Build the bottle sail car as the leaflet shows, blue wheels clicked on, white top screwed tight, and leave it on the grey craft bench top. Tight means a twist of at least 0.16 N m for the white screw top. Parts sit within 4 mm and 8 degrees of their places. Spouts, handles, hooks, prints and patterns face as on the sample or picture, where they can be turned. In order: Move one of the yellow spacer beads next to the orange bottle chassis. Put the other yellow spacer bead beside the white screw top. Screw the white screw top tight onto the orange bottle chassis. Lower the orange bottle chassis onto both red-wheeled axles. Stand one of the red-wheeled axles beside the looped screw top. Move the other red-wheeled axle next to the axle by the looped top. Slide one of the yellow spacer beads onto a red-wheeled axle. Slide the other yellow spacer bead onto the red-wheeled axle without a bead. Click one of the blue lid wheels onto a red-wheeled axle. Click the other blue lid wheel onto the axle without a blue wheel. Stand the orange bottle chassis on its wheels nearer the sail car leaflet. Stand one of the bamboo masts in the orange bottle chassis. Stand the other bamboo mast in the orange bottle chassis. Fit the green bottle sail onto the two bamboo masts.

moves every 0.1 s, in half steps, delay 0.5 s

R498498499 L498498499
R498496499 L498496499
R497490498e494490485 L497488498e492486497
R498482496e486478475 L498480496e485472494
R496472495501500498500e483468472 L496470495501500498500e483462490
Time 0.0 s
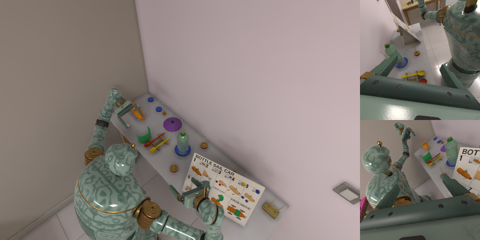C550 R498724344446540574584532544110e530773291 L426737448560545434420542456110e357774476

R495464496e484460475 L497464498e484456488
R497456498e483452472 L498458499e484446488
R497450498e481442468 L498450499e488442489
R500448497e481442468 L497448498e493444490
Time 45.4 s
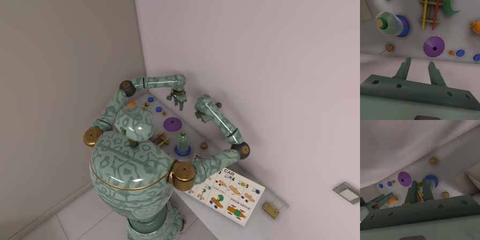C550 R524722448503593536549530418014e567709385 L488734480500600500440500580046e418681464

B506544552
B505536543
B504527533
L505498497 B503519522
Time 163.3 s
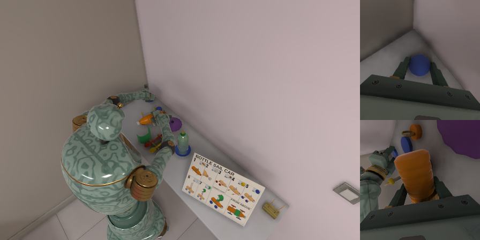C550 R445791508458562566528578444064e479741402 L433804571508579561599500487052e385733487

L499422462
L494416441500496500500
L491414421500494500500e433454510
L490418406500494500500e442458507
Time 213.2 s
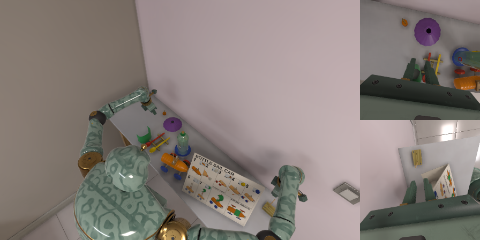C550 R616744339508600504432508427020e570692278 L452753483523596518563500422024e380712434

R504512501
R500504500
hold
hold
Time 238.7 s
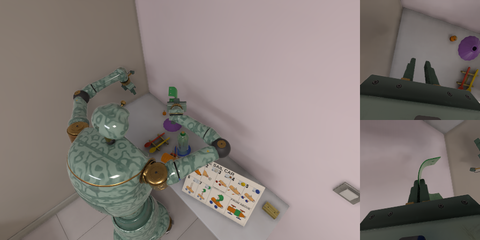C550 R492714476501537593400501501003e544697375 L410753534520596521571500430024e343712478

B458515430
B455517426
B455517426
B457516428
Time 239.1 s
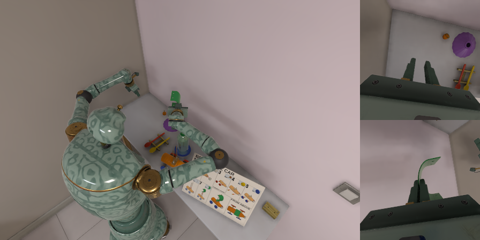C550 R497714462510537592401500510003e540697360 L420753528522596519564500423024e347712478

B461514435
B467511445
B473509456
B482506470
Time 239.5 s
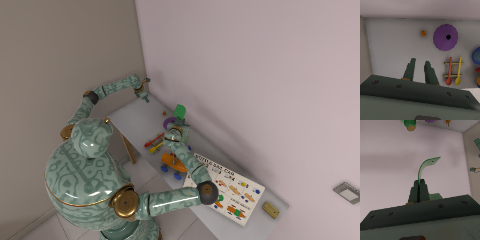C550 R501714435526537589404500528003e523697323 L437753513525596514549500413024e358712477

B491503485
hold
hold
hold
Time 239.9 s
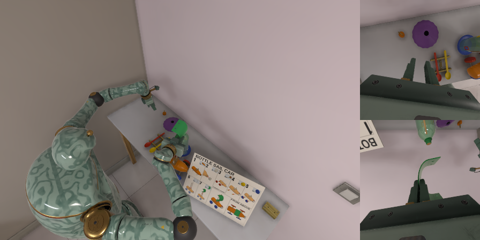C550 R499714402544537582412501547003e500697291 L453753492528596509530500405024e368712474

hold
hold
hold
R501514498 L503496486499498496500
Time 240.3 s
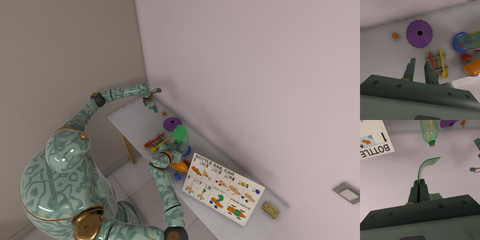C550 R499714397548537580414501551003e492697283 L456753488528596508526500404024e370712473

R498530493 L503492467499494491500
R497546490501500498500 L506488441495488485500
R498556489 L511484419491484478508
R500552489501502498500 L515484395486482472500
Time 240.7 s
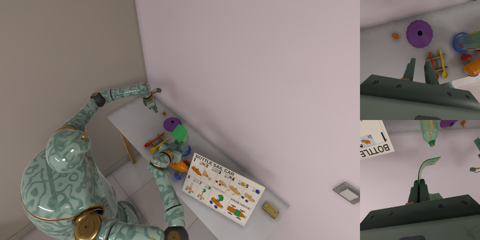C550 R498714396548537580414501551003e492697283 L456753488528596508526500404024e370712473

R501536492 L516484381481482468513
R499518496 L516486370475486468500
R498506499 L516488370468490470514
L516492368461492472500
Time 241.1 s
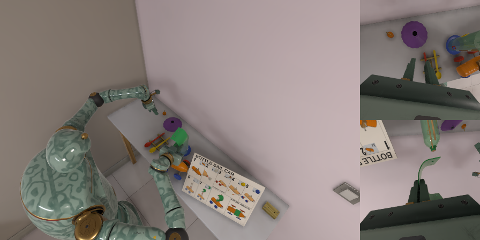C550 R498721395548536580414501551003e493701282 L457751480535593507532495405024e367713473

L516494368458496475511
L515498365452500479500
L513502365448502484500
L510504379451504489500
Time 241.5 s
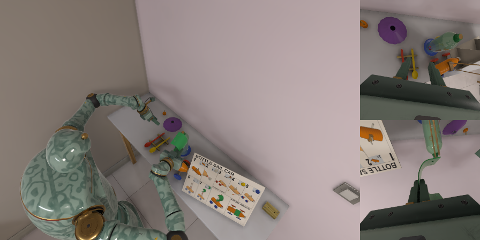C550 R499728394549536580414501552003e493707281 L461748454555584500540474412058e362715474

L506504396456506491500
L505504425466506494500
L504502453478504497500e509516493
L502500477490502499500
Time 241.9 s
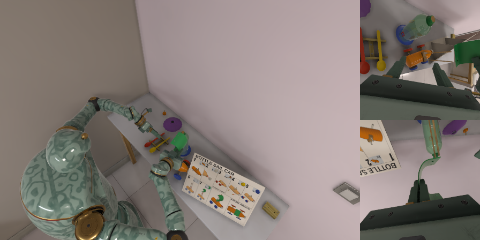C550 R499728394549536580414501552003e493707281 L464747426568569477535441427070e363722473

hold
hold
hold
hold
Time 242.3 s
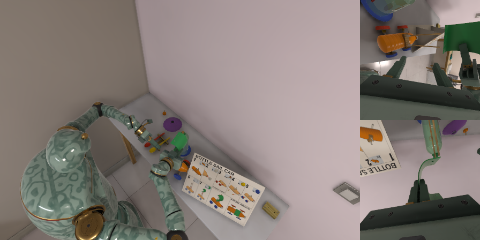C550 R499728394549536580414501552003e493707281 L465748407570556456529421446070e367730470

hold
R499498497
hold
R499498497
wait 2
R497500501
R494500504
R489502507
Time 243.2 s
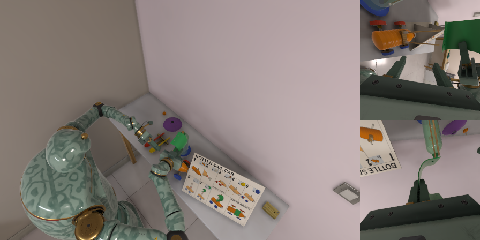C550 R499728394549536580414501552003e492707281 L466748405570555455529420447070e367731469

R486502510499500497500
R486504510e502496520
R488504509498502499500
R494506504
R497508501
R498510499
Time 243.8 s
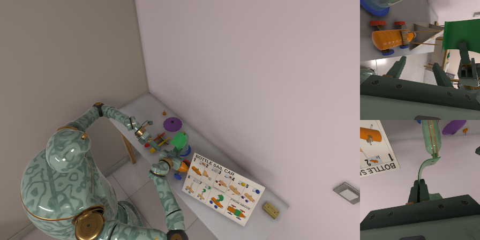C550 R498728395549536580414501552003e493707282 L466748405570555455529420447070e367731469

R498508499
R498508499
hold
R500502500
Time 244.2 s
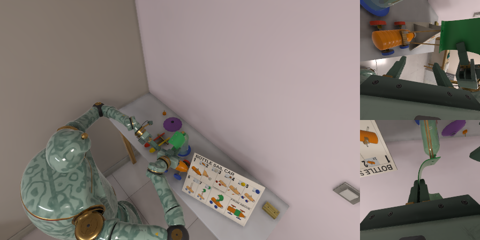C550 R496729397550536579415503552003e493707285 L466748406570555455529420447070e367731469

hold
hold
R498510499
R498522499500498500500
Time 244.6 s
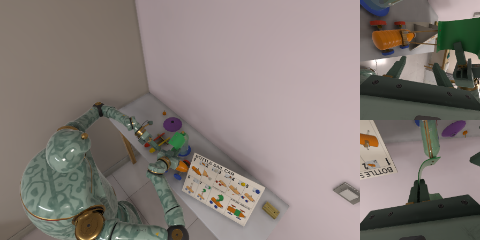C550 R495731397550536579415503553003e493709285 L465748405570555455529420447070e367731469

R498538499
R499550497
R499554497
R501554498e496530499
